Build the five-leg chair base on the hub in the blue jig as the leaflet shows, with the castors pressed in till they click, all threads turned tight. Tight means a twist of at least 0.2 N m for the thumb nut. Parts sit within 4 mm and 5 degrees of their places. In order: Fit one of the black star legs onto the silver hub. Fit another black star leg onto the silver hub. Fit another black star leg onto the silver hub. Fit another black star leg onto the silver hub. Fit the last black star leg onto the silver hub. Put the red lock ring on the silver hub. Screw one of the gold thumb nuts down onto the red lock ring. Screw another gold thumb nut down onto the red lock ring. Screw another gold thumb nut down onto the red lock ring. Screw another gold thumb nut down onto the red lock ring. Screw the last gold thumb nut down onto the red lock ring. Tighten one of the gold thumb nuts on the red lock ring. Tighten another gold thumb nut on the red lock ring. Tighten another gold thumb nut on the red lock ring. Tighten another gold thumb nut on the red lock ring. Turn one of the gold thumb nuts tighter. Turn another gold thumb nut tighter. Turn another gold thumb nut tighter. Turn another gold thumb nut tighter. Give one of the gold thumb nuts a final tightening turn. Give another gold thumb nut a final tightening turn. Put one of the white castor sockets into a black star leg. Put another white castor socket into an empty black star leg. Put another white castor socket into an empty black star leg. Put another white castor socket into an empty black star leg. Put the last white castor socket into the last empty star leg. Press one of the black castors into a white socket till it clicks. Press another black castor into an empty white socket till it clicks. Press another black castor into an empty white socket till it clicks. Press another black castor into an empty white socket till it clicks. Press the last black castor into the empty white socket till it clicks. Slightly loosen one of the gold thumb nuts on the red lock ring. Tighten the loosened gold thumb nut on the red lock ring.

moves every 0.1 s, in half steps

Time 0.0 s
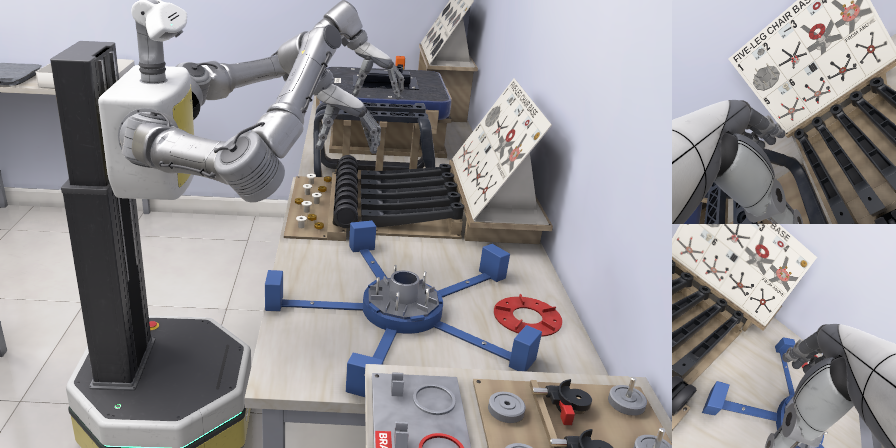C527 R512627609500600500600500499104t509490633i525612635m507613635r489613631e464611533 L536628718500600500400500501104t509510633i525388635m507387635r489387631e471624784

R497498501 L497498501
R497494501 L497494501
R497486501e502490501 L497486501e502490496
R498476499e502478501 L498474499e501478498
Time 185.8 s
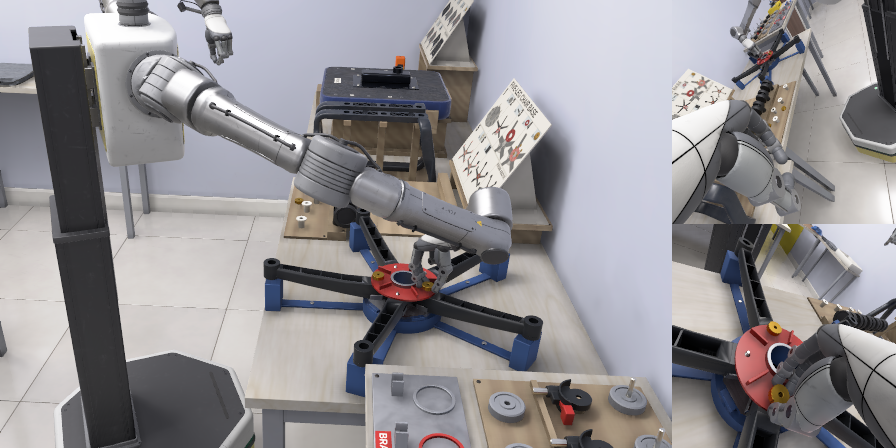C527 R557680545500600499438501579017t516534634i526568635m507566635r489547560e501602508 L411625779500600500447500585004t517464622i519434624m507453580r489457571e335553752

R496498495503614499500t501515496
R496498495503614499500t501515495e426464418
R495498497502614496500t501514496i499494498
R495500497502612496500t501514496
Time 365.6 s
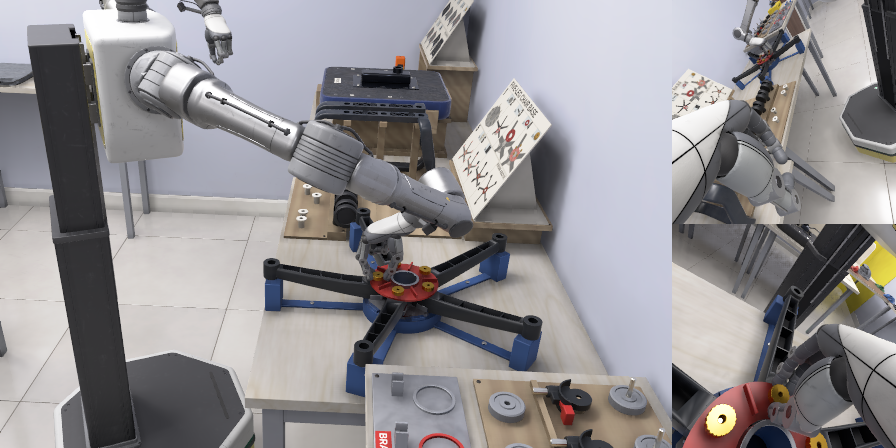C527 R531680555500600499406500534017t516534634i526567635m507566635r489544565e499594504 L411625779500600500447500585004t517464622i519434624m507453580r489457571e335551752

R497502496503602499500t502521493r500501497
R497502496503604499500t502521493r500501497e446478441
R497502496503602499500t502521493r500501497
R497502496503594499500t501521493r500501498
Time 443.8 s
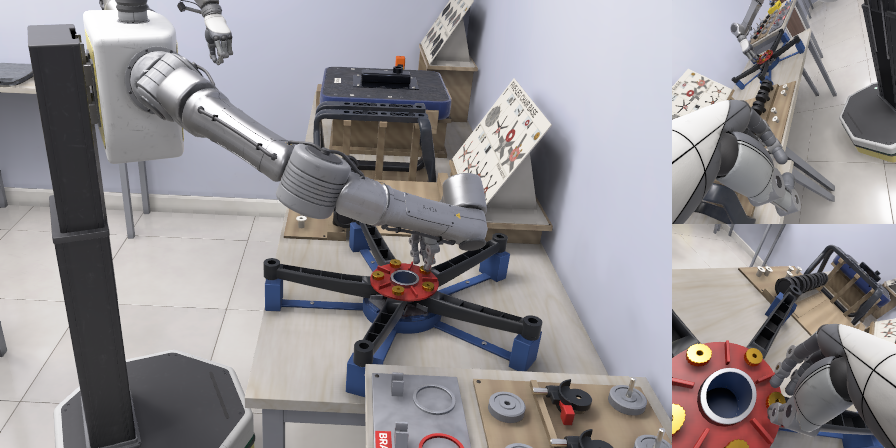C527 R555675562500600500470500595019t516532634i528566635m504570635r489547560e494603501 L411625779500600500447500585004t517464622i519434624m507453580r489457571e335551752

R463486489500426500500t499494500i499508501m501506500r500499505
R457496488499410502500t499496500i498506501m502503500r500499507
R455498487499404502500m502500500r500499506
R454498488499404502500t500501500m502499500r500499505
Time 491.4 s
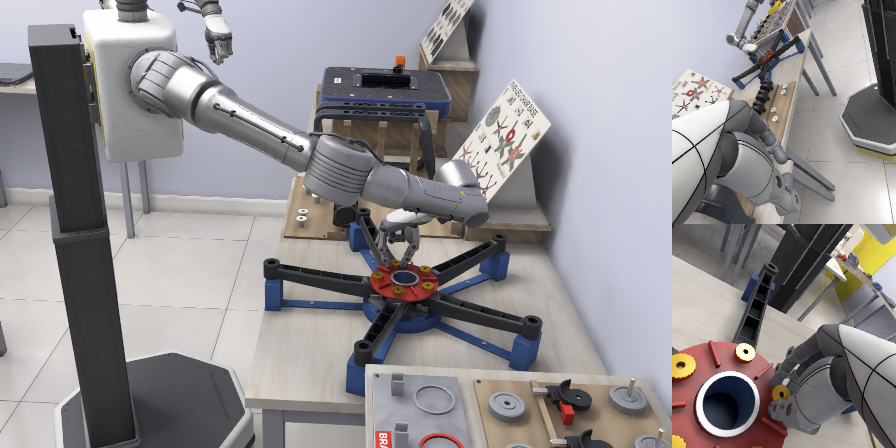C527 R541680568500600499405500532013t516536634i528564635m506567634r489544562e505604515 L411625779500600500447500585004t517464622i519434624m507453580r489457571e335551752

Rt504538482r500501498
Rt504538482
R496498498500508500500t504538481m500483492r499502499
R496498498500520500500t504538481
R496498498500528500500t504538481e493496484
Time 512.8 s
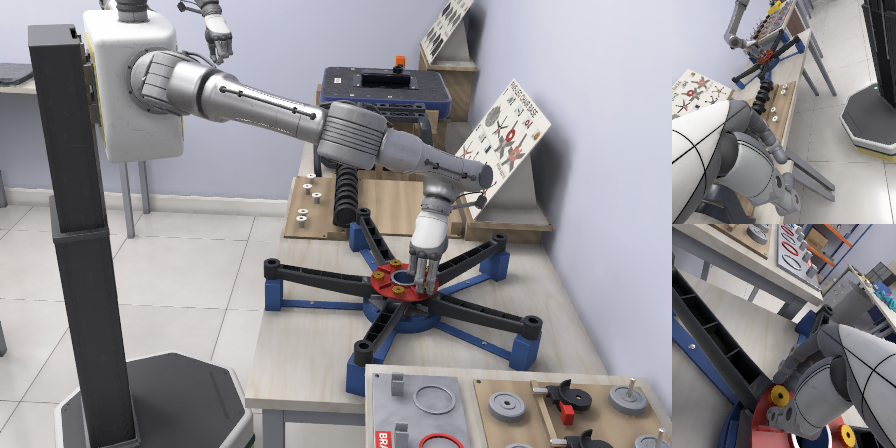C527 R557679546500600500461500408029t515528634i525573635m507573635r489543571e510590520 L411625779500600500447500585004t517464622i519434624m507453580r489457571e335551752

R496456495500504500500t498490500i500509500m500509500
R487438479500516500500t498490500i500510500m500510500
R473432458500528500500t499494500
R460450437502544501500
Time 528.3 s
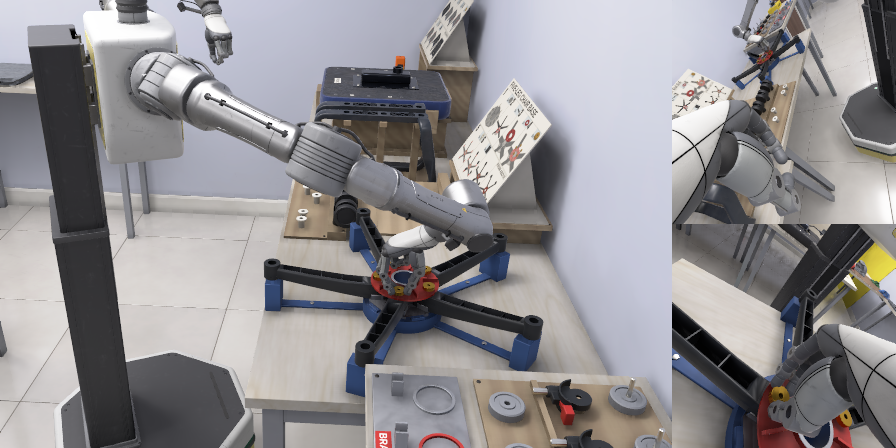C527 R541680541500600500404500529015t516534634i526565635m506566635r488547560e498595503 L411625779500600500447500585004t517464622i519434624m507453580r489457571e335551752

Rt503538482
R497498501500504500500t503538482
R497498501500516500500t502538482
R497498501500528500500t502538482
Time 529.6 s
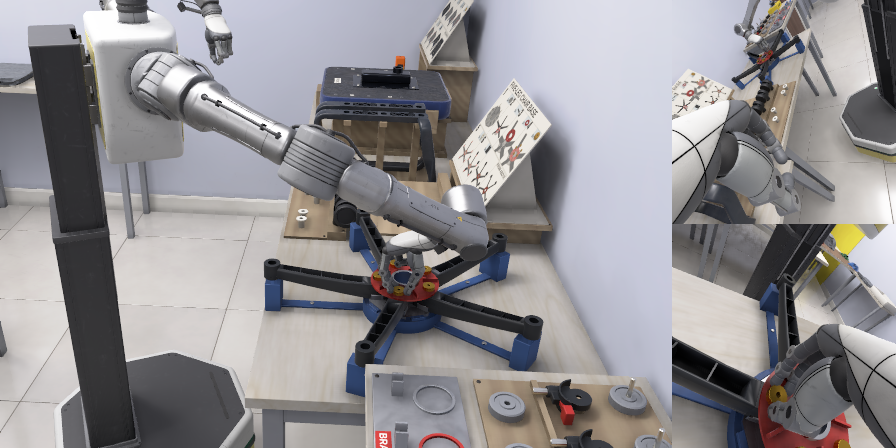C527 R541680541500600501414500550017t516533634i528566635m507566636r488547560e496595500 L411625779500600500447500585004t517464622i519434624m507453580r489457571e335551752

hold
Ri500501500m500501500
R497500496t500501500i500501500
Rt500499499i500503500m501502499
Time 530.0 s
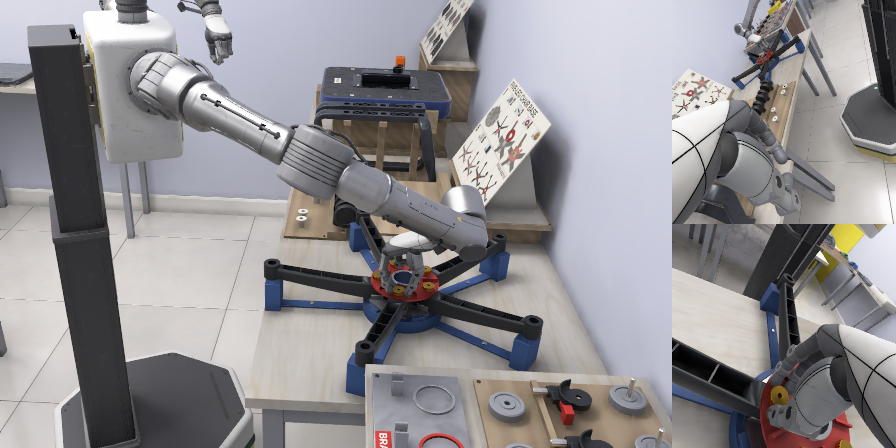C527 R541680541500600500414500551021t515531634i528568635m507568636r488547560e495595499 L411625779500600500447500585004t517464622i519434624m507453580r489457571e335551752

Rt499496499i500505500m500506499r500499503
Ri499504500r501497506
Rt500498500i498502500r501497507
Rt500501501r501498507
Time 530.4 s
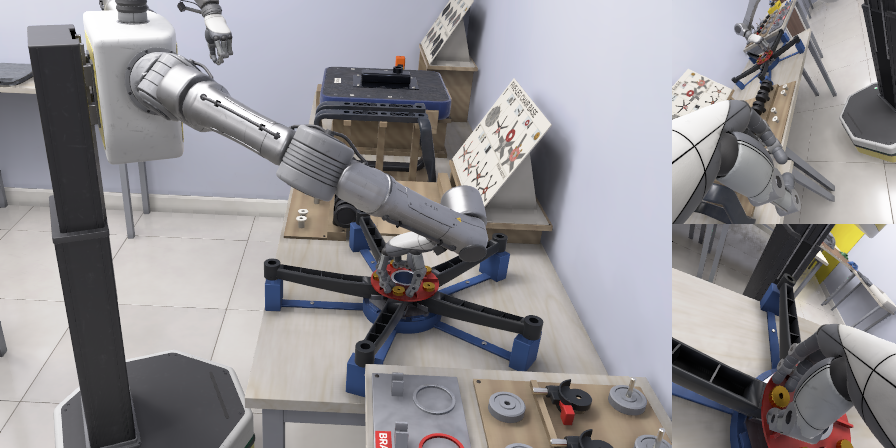C527 R541680540500600500414500551028t515527633i526572635m507572634r489544567e495595499 L411625779500600500447500585004t517464622i519434624m507453580r489457571e335551752

Rm500502501r500499505
hold
Rr500500502
Rm500502501
R497496501t500499500i500502500m500504501
R496480503m500504502
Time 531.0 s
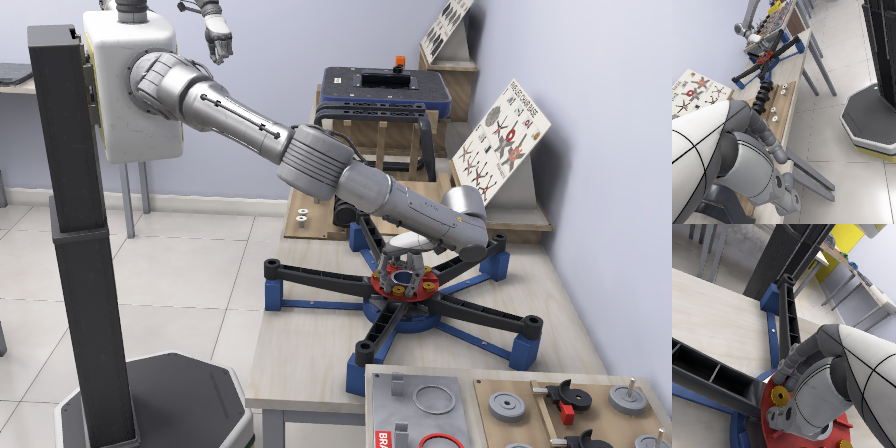C527 R541680540500600500414500551027t515529634i526572635m507572635r490543571e495595499 L411625779500600500447500585004t517464622i519434624m507453580r489457571e335551752

R494464506500504500500i500501500
R480466523500518500500m500501500
R467480543500532500500m500499499
R460492551500538500500m500498499
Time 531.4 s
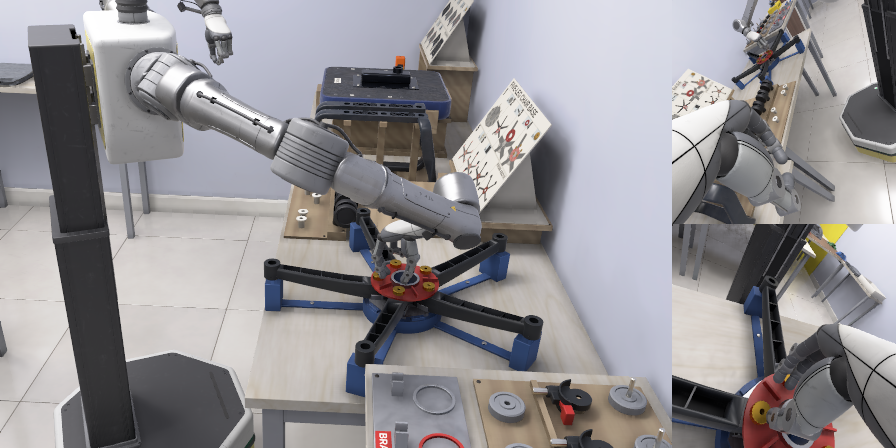C527 R537674546500600500421501561030t515528634i526573635m507575636r490543571e492590496 L411625779500600500447500585004t517464622i519434624m507453580r489457571e335551752

R464498549500538500500
R473512537502530501500
R482524524503518499500e498504499
R490530510e501510503 Le504500502
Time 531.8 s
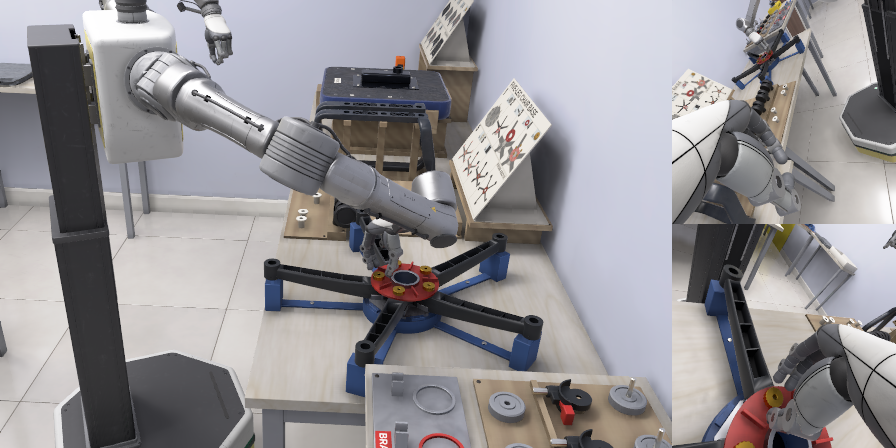C527 R531676554500600499436501577029t515528634i526573635m507574635r490543571e489589493 L411625779500600500447500585004t517464622i519434624m507453580r489457571e336550752

R495526502503502499500
R496516498
hold
Rt500499500
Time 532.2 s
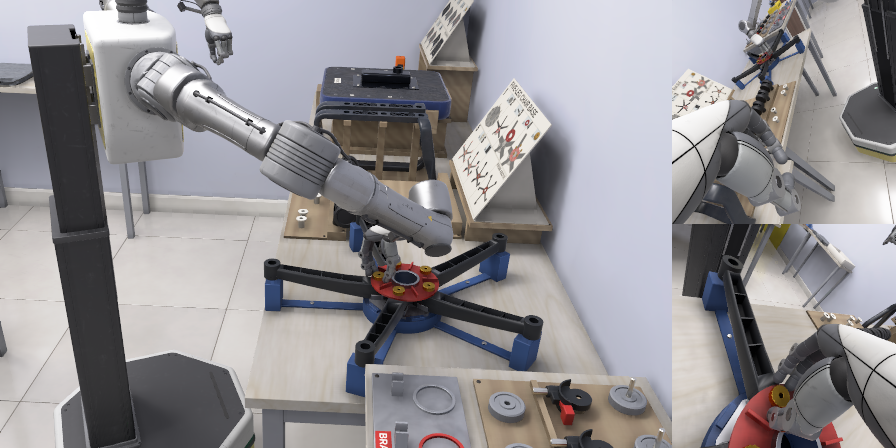C527 R531680555501600500436500577028t515529634i526573635m507574635r490543571e489591493 L411625779500600500447500585004t517464622i519434624m507453580r489457571e335551752

hold
R500498500t500501500i500499500m500498500
Rt501504500i500496500m500495500
R500496500t501508500i500492500m500492500
Rt502510500i500490500m500490500
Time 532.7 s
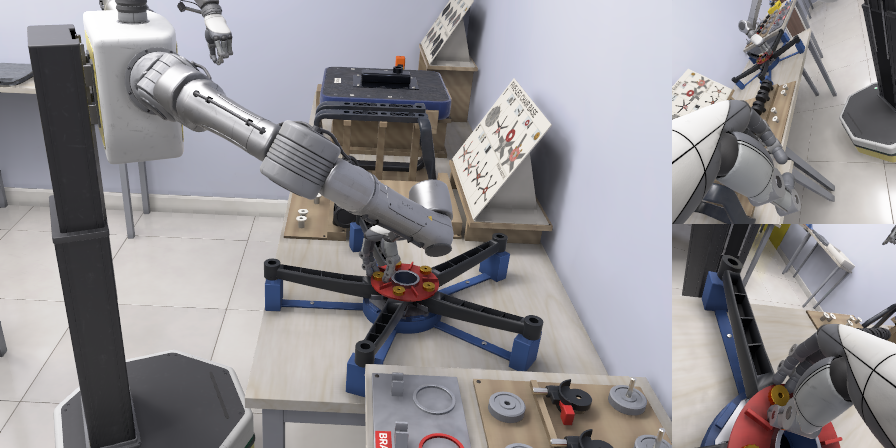C527 R531680555501600500436500577021t516532634i526570635m507569636r490543571e489591493 L411625779500600500447500585004t517464622i519434624m507453580r489457571e335551752

R498498499t500501500i500495500m500499500
R498500499t501513496i498495498m499493497r500500499
Rt503528489i497489495m499487493r500500497
Rt505539481i496483492m499481490
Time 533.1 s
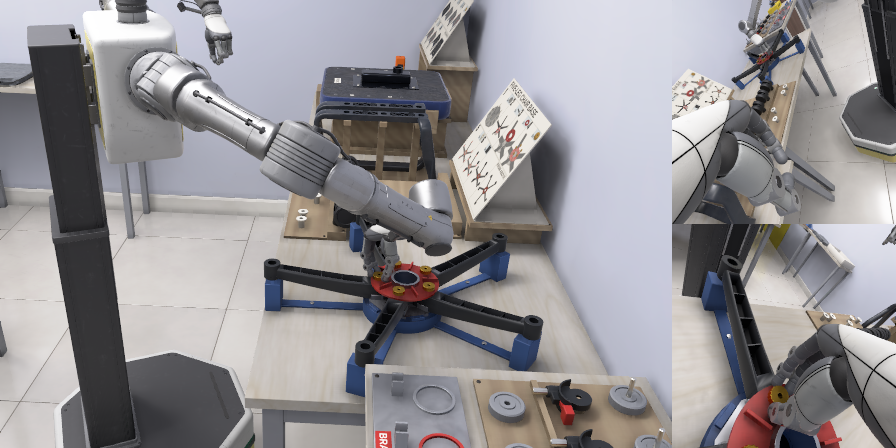C527 R531680555501600500436500577017t516534634i526567635m506567636r490543571e489591493 L411625779500600500447500585004t517464622i519434624m507453580r489457571e335551752

R498498499500502500500t504537482i497482493r500500497
R498498499500514500500t504538482i497480493m499481491r500500497
R497498501500524500500t504537482r500500497
R497498501500528500500t504537482r500500497
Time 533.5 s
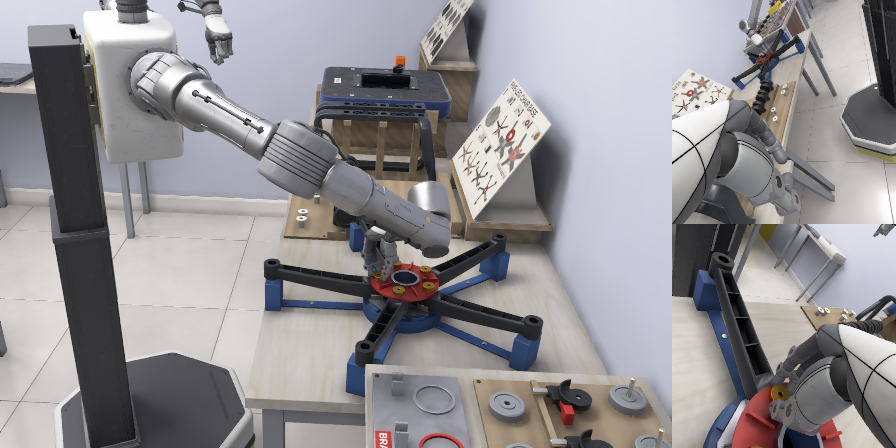C527 R531680555500600500444500583014t516536634i526567635m505565635r490543566e488590492 L411625779500600500447500585004t517464622i519434624m507453580r489457571e335551752

R498498499500528500500t504537482i496481492r500500497
R497498501500518500500t504537482m501483492r500501497
Rt504537482r500501497
Rt504538482
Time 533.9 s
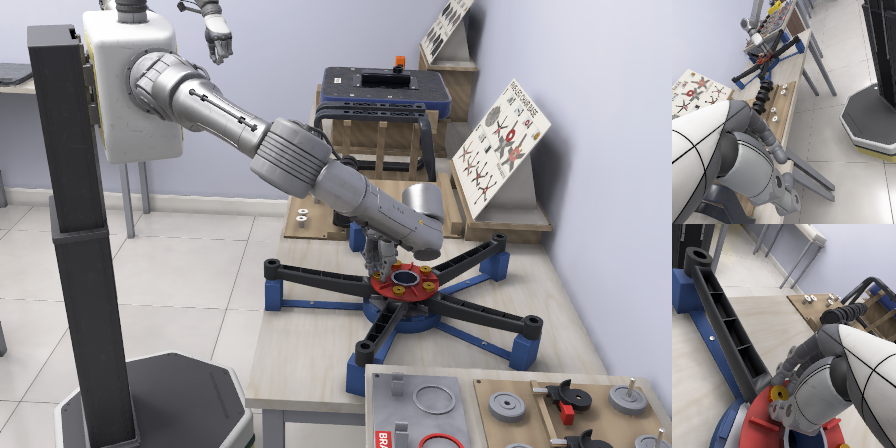C527 R531680555500600500455500589014t516535634i526566635m506565635r490544563e486589490 L411625779500600500447500585004t517464622i519434624m507453580r489457571e335551752

Rt504538482r500501498
R498498499501504498500t504538482
R496498498500514500500t504538481r499502499
R496498500500524500500t504538482
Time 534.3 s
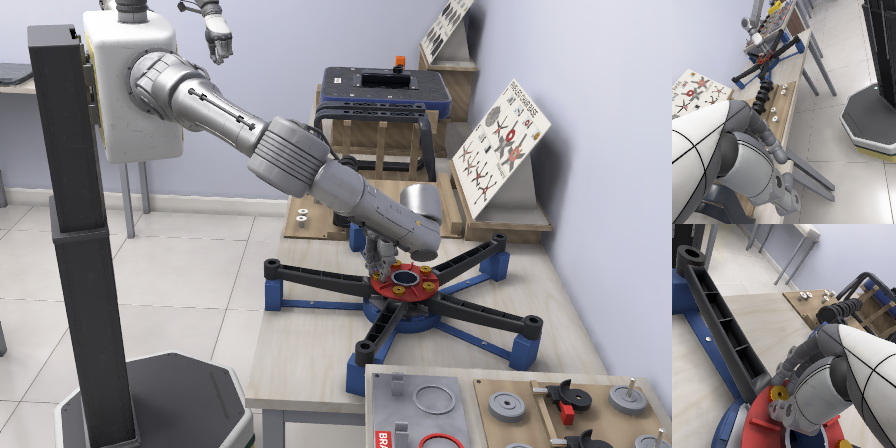C527 R531680555500600500462500592014t516535634i526566635m506565635r489546560e485589489 L411625779500600500447500585004t517464622i519434624m507453580r489457571e335551752

R496498500500528500500t503538481
R496498500500528500500t503538481
R497498501500518500500t503538481
R497498501501508498500t503538481
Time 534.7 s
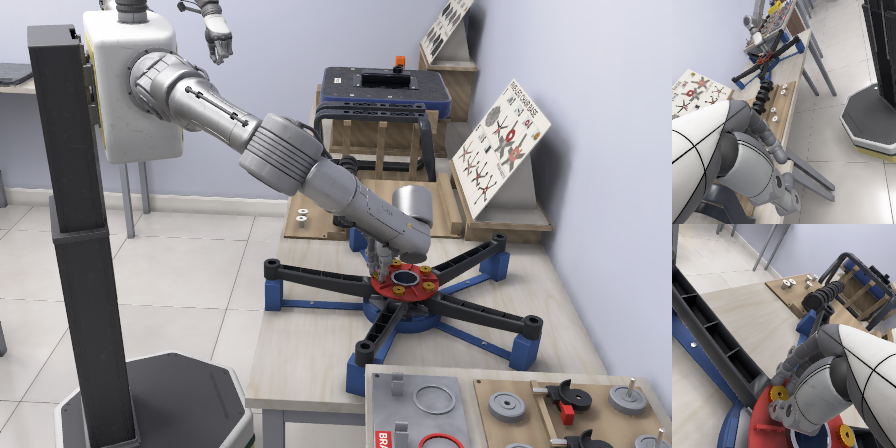C527 R531680555500600499476500597014t516535634i526566635m506565635r489546560e482587487 L411625779500600500447500585004t517464622i519434624m507453580r489457571e335551752

Rt503538482
Rt503538482m499483492
R497498501500502500500t503538482
R496498500500512500500t503538481i496481492
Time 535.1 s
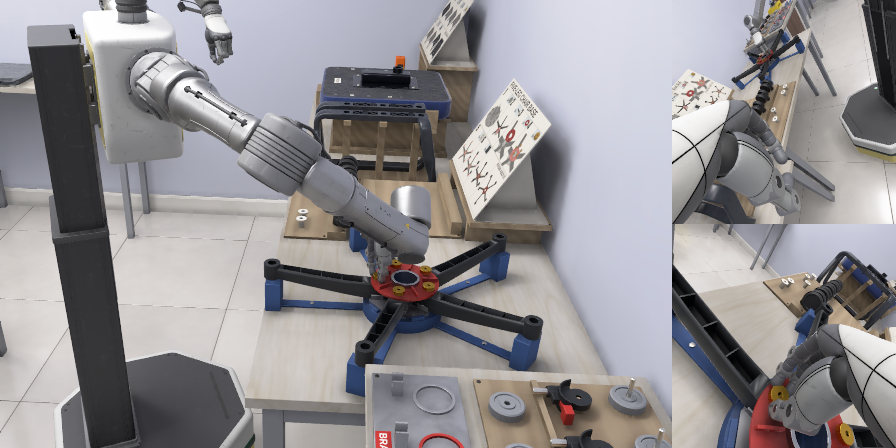C527 R531680555500600500478500598014t516535634i526566635m505565635r489546560e482587486 L411625779500600500447500585004t517464622i519434624m507453580r489457571e335551752

R496498500500524500500t503538482m501484492
R497498501500530500500t503538482
R497498501500530500500t503538482
R496498500500520500500t503538481
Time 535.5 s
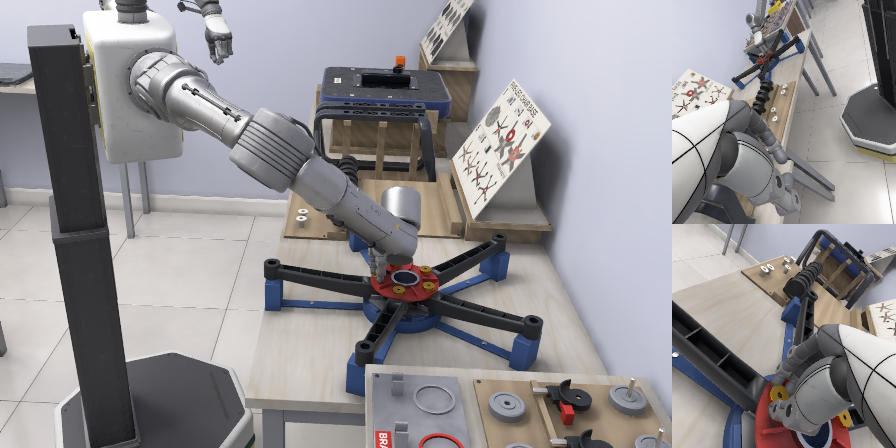C527 R531680555500600499498501600014t516535634i527566635m507565635r489546560e479584484 L411625779500600500447500585004t517464622i519434624m507453580r489457571e335551752

Rt503538481
Rt503538482
Rt503538482
R496498500500502500500t503538481
R496498500500512500500t503538481
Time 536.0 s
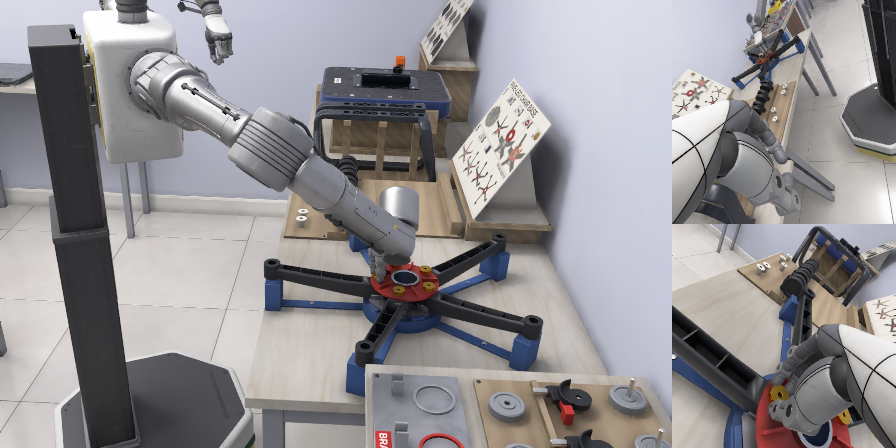C527 R531680555500600499500501600014t516535634i527566635m507566635r489546560e478584484 L411625779500600500447500585004t517464622i519434624m507453580r489457571e335551752

R496498500500524500500t503538481
R495498502500532500500t503538481
R495498502500530500500t503538481
R496498500500520500500t503538481
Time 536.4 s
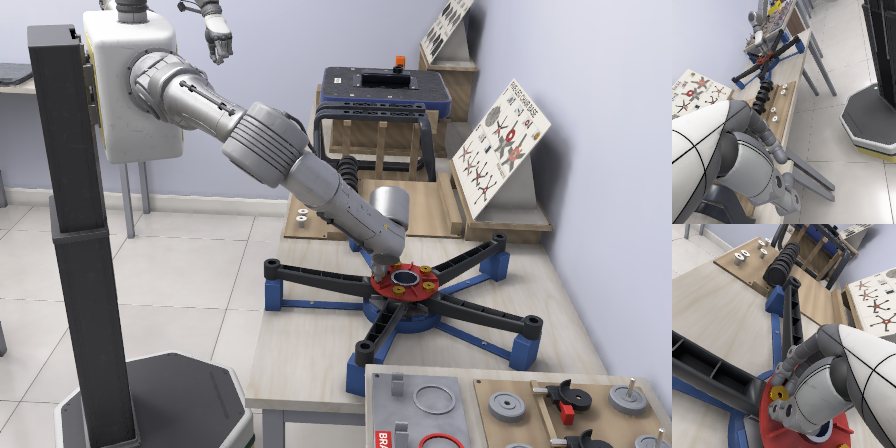C527 R531680555500600499518501598015t516535634i527566635m507566635r489546560e476581483 L411625779500600500447500585004t517464622i519434624m507453580r489457571e335551752

Rt503538482
Rt503538482
Rt503538482
R497498501502504501500t503538482
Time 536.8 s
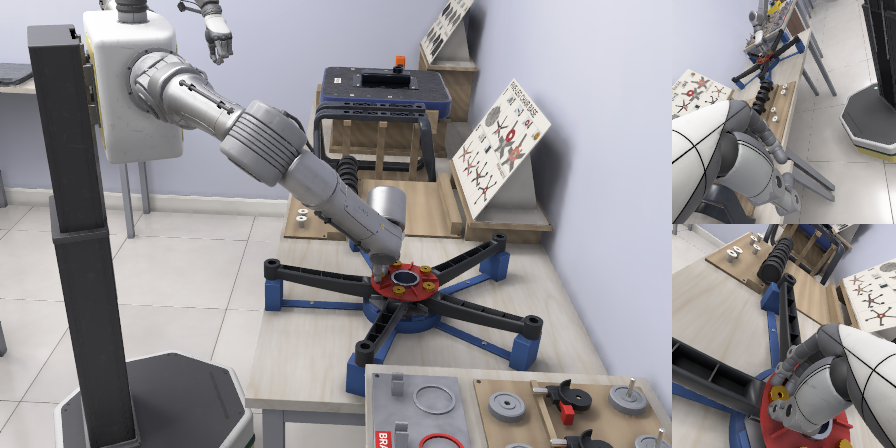C527 R531680555500600499522501598015t516535634i527566635m507566635r489546560e476581483 L411625779500600500447500585004t517464622i519434624m507453580r489457571e335551752

R496498503500514500500t503538482
R496498503501524498500t503538482
R496498503501530498500t503538481
R496498503500530500500t503539481
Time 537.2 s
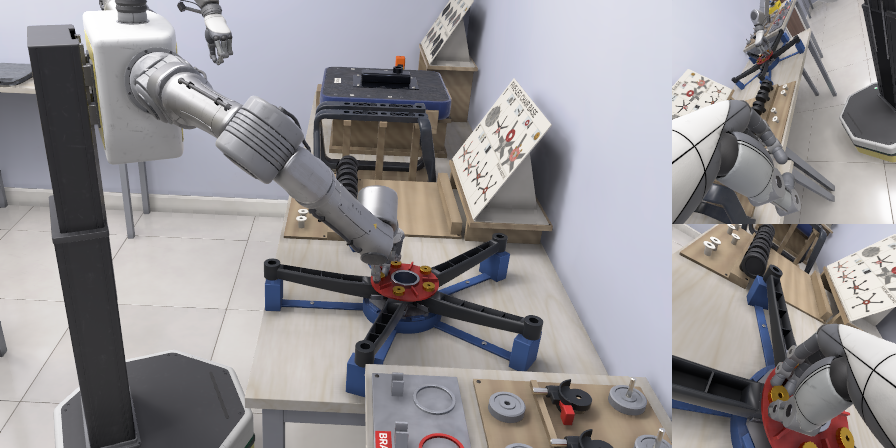C527 R531680555500600500537500593015t516535634i527566635m507566635r489546560e475579482 L411625779500600500447500585004t517464622i519434624m507453580r489457571e335551752

R497498501500520500500t503538481
Rt503539481
R497498501500504500500t503539481
Rt503539481
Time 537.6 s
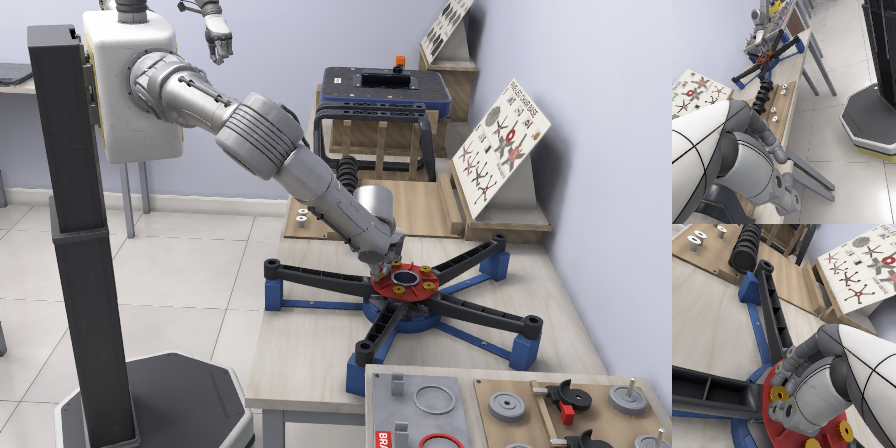C527 R531680555500600500543500590015t516534634i527566635m508566635r489546560e475578482 L411625779500600500447500585004t517464622i519434624m507453580r489457571e335551752

Rt503539481
R497498501500504500500t503539481
R496498503500514500500t503539481
R496498503500526500500t503539481
R496500503500532500500t503539481m498484492
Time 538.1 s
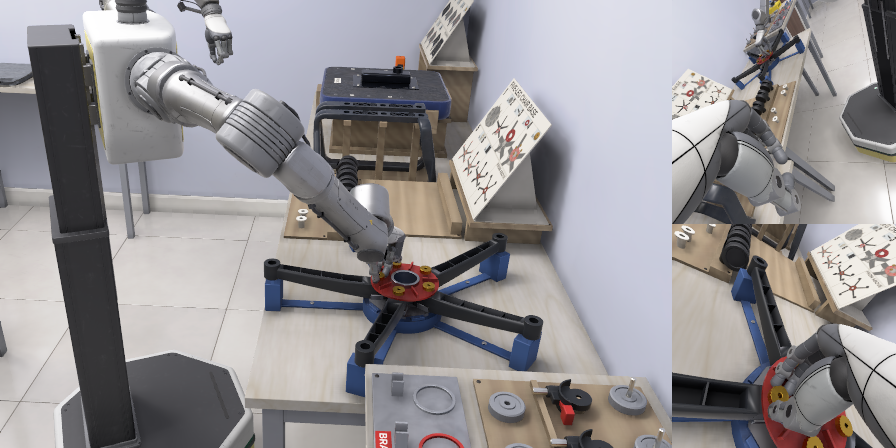C527 R531680555500600499550500586015t516534634i527566635m508566635r489546560e475576482 L411625779500600500447500585004t517464622i519434624m507453580r489457571e335551752

R495500502500530500500t503539481
R495498502502520501500t503539481
Rt503539481
Rt503539481m500485493
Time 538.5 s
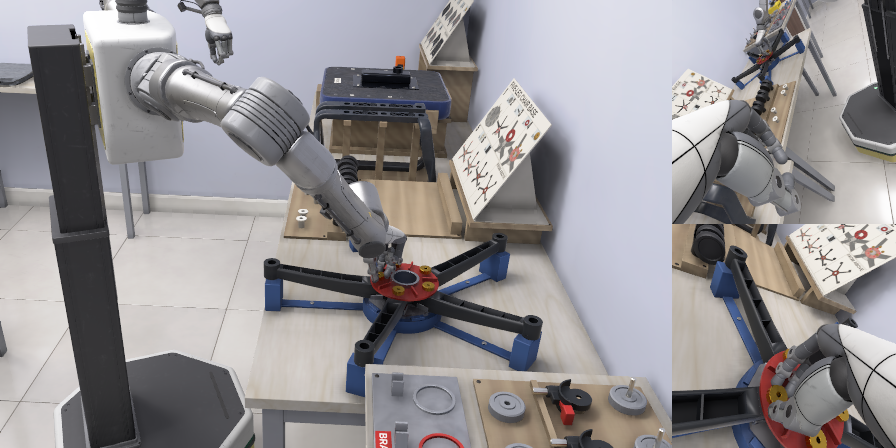C527 R531680555500600500562500579015t516534634i527566635m506564634r489546560e477573484 L412625779500600500447500585004t517464622i519434624m507453580r489457571e336551752

Rt503539481i496480492
Rt502530488i497485495m500489496
Rt500511497i499495498m499496498
Rt500499500i499500500m499500500
Ri499501500
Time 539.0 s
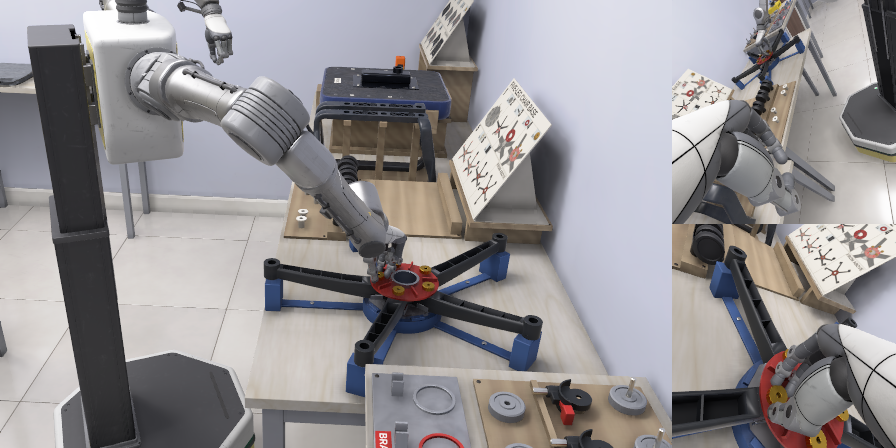C527 R531680555500600500562500578017t516533634i527567635m506565635r489546560e477572484 L411625779500600500447500585004t517464622i519434624m507453580r489457571e335551752

Rm500501500
Rt500501500i500501500
Rt500499499i500503500m500502499
Rt500497499i500505500m501505499r500499503
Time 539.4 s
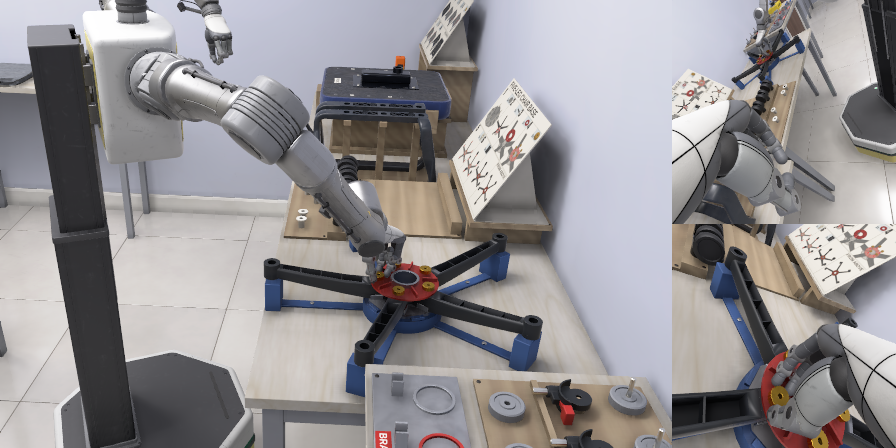C527 R531680555500600500562500578022t515530634i527569635m505568635r489546560e477572484 L411625779500600500447500585004t517464622i519434624m507453580r489457571e335551752

Rm501506499r500499506
Rt500498500i499502500m501505500
Rt500500501m501501501r500499506
Rr501499505
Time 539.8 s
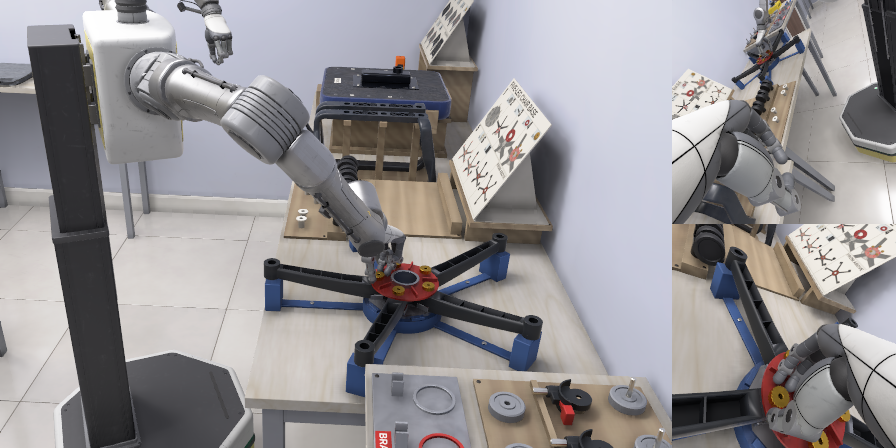C527 R530680555500600500562500578028t515528634i526572635m507572634r489545567e477572484 L411625779500600500447500585004t517464622i519434624m507453580r489457571e335551752

Rr501498504
Rt500501500m500501501
Rr500499501
hold
R499500497m500502501
R502498496
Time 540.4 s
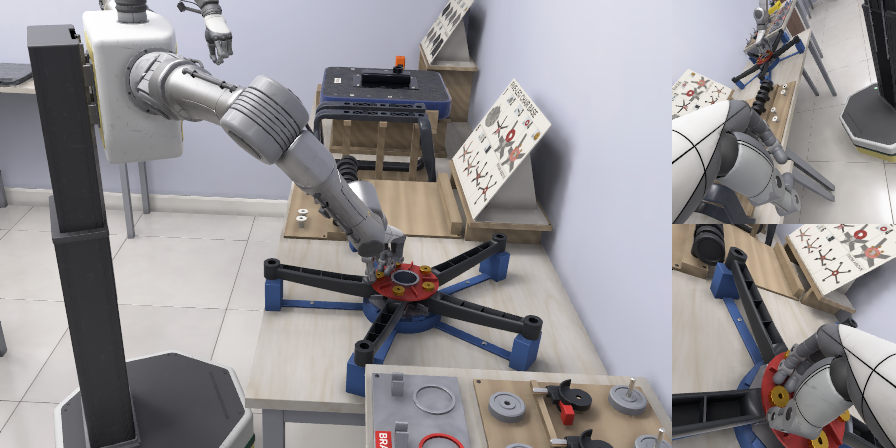C527 R530680555500600500562500578027t515529634i526572635m507572635r489543571e477572484 L411625779500600500447500585004t517464622i519434624m507453580r489457571e335551752

R502496496
R501494498500498500500
R498492499498482499500
R499490497498462499500m500499499
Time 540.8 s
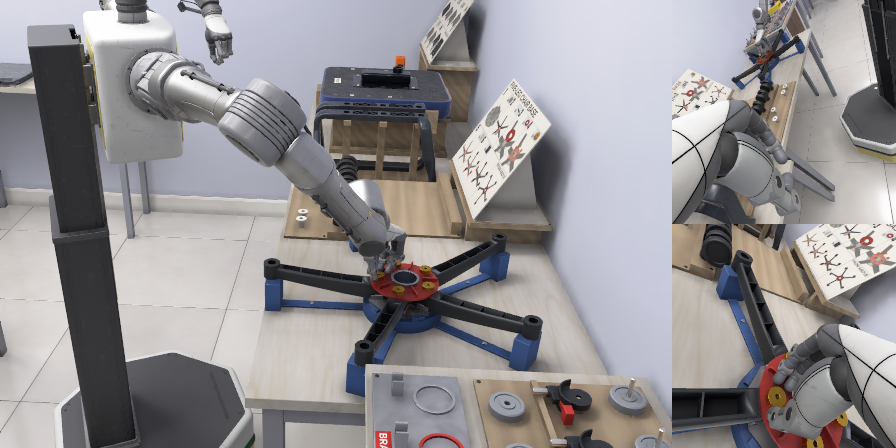C527 R531678555500600499555501584028t515529634i526572635m507573636r489543571e476573483 L411625779500600500447500585004t517464622i519434624m507453580r489457571e336551752

R499490497500446500500
R499492497502422501500
R500496500502400501500
R502500501502390501500e554550534
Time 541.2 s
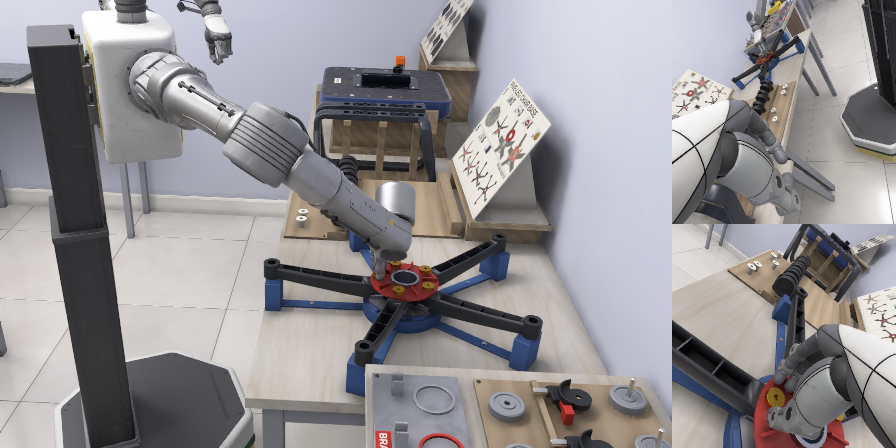C527 R531677555500600500496500600027t515529634i525572635m507572635r489543571e477582483 L411625779500600500447500585004t517464622i519434624m507453580r489457571e335551752

R503500499500388500500
R501498498498388499500
R498498499497388501500
R500498500497388501500
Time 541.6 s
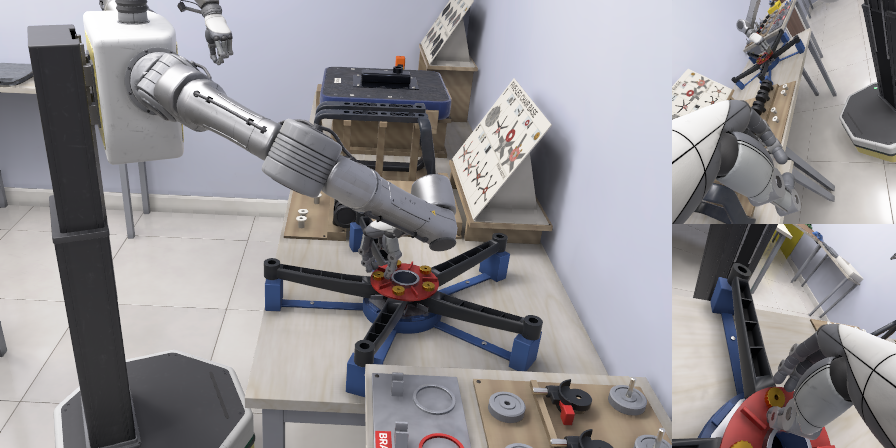C527 R531677555501600502423499564027t515529634i525572635m507572635r489543571e490591493 L411625779500600500447500585004t517464622i519434624m507453580r489457571e335551752

R500498500496392500500
R500500500495408502500
R500500500495424502500e545494555
R501498498496442500500
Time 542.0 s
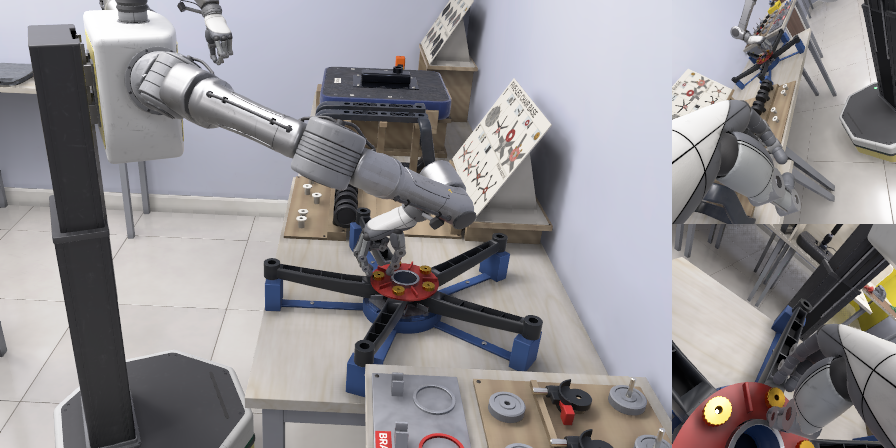C527 R531677555500600502400499505027t515529634i525572635m507572635r489543571e500593505 L411625779500600500447500585004t517464622i519434624m507453580r489457571e335551752

R501498498496460498500
R499500497496480498500
hold
hold
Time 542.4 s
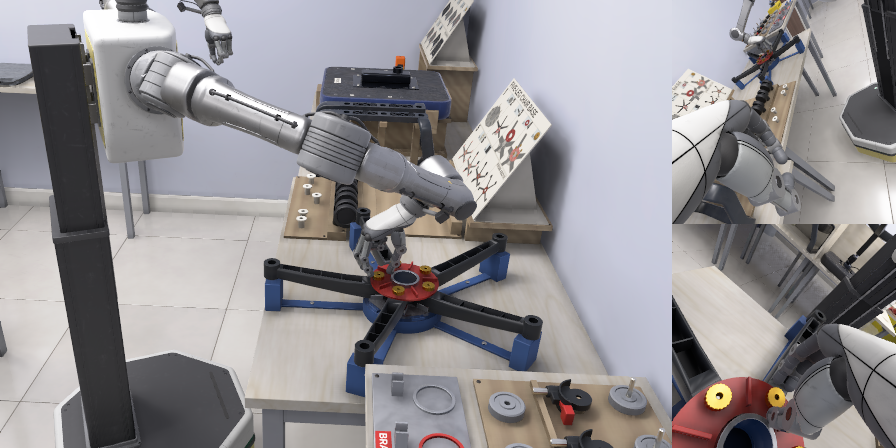C527 R531677555500600501400500492027t515529634i525572635m507572635r489543571e503592508 L411625779500600500447500585004t517464622i519434624m507453580r489457571e335551752

hold
hold
R498498499500484500500
R498498499500466500500
R497498501500448500500
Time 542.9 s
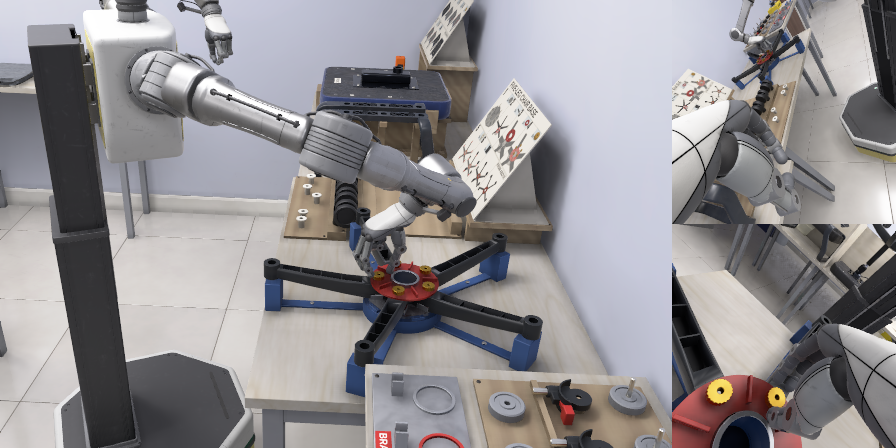C527 R531677555500600501402500480027t515529634i525572635m507572635r489543571e504591509 L411625779500600500447500585004t517464622i519434624m507453580r489457571e335551752

R497498501500432500500
R498500499498412499500
R498498499498396499500
R497498501498390499500
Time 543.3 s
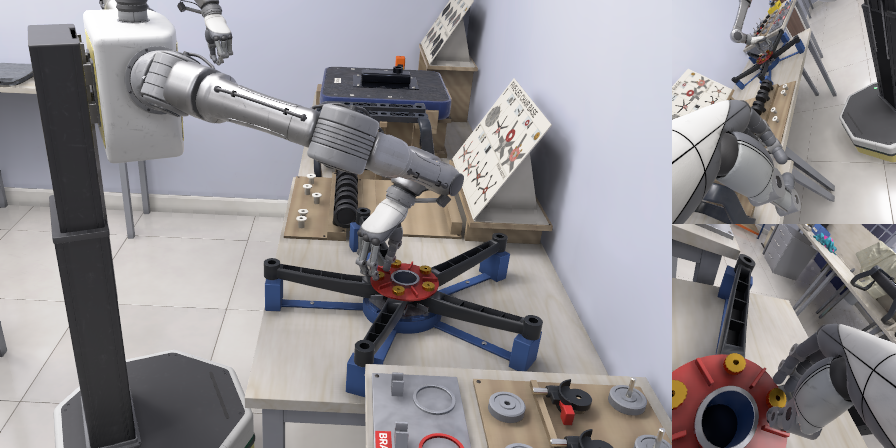C527 R531678555500600501426501433027t515529634i525572635m507572635r489543571e507589514 L411625779500600500447500585004t517464622i519434624m507453580r489457571e335551752

R497498501498388499500
R498498499500388500500e501466498
R499498497500392500500
R496500498498408499500
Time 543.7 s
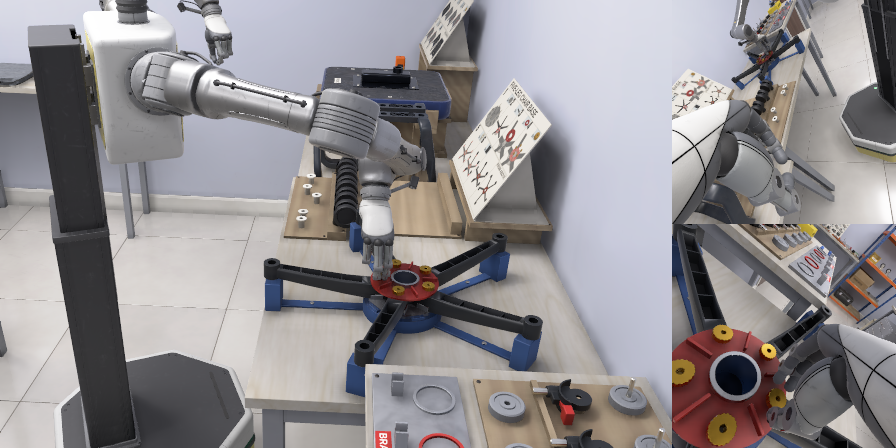C527 R531678555499600501509501400027t515529634i525572635m507572635r489543571e506582513 L411625779500600500447500585004t517464622i519434624m507453580r489457571e335552752

R496504498498430499500
R496510498500460500500
R498514499
hold
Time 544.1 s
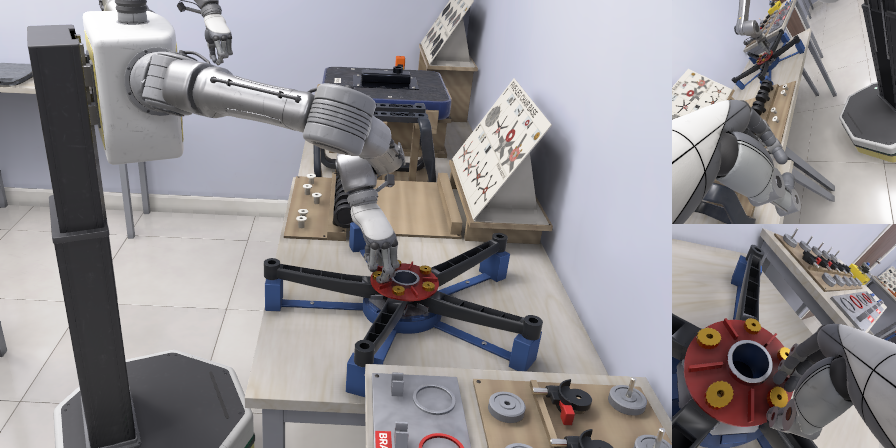C527 R531679555499600500542500409027t515529634i525572635m507572635r489543571e505580510 L411625779500600500447500585004t517464622i519434624m507453580r489457571e335552752

hold
hold
hold
Rt501504500i500497500m500497500
R496498498t501507500i500494500m500494500
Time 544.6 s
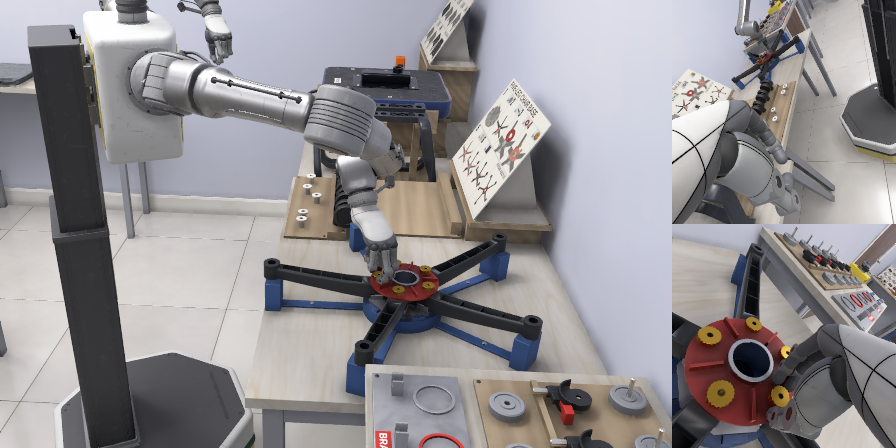C527 R531680555499600500541500409026t515530634i525572635m507572635r489543571e505581510 L411625779500600500447500585004t517464622i519434624m507453580r489457571e335551752

Rt502510500i500491500m500490500
Rt500500499i500496500m500495500
Rt501508498i499497499m500498499
Rt502524491i498491496m499491495r500501498
